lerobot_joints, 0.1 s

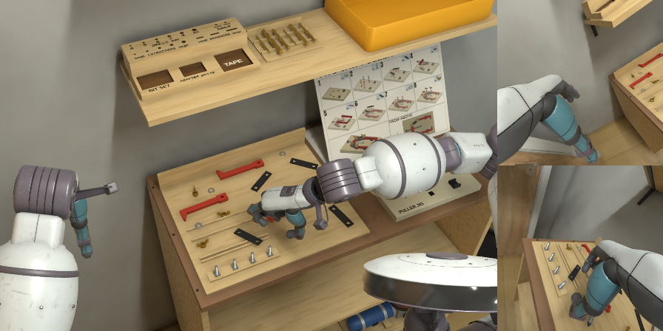R joints 127 38 -81 127 65 -69 51, 623 65 88, 6 5 -100, 74 67 8, 32, tips 24 20 141, 25 91 136, 8 54 93. L joints 143 79 -69 106 87 -93 26, 644 495 317, 0 0 -100, -100 0 0, 119, tips 22 14 152, 30 -130 154, 6 -130 154. Torso joints 281. Base. Camera -136 444 1195, 64 -26 -72, -40 -92 -2
{"right_j1.pos": 127.4, "right_j2.pos": 37.9, "right_j3.pos": -81.2, "right_j4.pos": 126.9, "right_j5.pos": 65.0, "right_j6.pos": -69.1, "right_j7.pos": 51.0, "right_grip.pos": 27, "right_thumb_x.pos": 23.7, "right_thumb_y.pos": 20.0, "right_thumb_z.pos": 140.8, "right_index_x.pos": 24.6, "right_index_y.pos": 91.3, "right_index_z.pos": 135.9, "right_middle_x.pos": 8.2, "right_middle_y.pos": 54.0, "right_middle_z.pos": 93.2, "left_j1.pos": 143.1, "left_j2.pos": 79.5, "left_j3.pos": -68.5, "left_j4.pos": 106.0, "left_j5.pos": 87.1, "left_j6.pos": -92.9, "left_j7.pos": 25.8, "left_grip.pos": 100, "left_thumb_x.pos": 21.5, "left_thumb_y.pos": 13.6, "left_thumb_z.pos": 151.9, "left_index_x.pos": 29.9, "left_index_y.pos": -129.6, "left_index_z.pos": 153.6, "left_middle_x.pos": 5.8, "left_middle_y.pos": -130.2, "left_middle_z.pos": 154.5, "t1.pos": 281.2, "forward.pos": 0.0, "left.pos": 0.0, "turn_left.pos": 0.0}

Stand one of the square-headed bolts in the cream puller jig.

{"right_j1.pos": 125.5, "right_j2.pos": 37.3, "right_j3.pos": -81.7, "right_j4.pos": 126.0, "right_j5.pos": 63.3, "right_j6.pos": -66.5, "right_j7.pos": 48.8, "right_grip.pos": 19, "right_thumb_x.pos": 23.7, "right_thumb_y.pos": 27.0, "right_thumb_z.pos": 132.8, "right_index_x.pos": 25.6, "right_index_y.pos": 81.3, "right_index_z.pos": 134.9, "right_middle_x.pos": 8.2, "right_middle_y.pos": 54.0, "right_middle_z.pos": 93.1, "left_j1.pos": 143.1, "left_j2.pos": 79.5, "left_j3.pos": -68.5, "left_j4.pos": 106.0, "left_j5.pos": 87.1, "left_j6.pos": -92.9, "left_j7.pos": 25.9, "left_grip.pos": 100, "left_thumb_x.pos": 21.5, "left_thumb_y.pos": 13.6, "left_thumb_z.pos": 151.9, "left_index_x.pos": 29.9, "left_index_y.pos": -129.6, "left_index_z.pos": 153.6, "left_middle_x.pos": 5.8, "left_middle_y.pos": -130.2, "left_middle_z.pos": 154.5, "t1.pos": 281.4, "forward.pos": -0.1, "left.pos": 0.1, "turn_left.pos": 0.0}
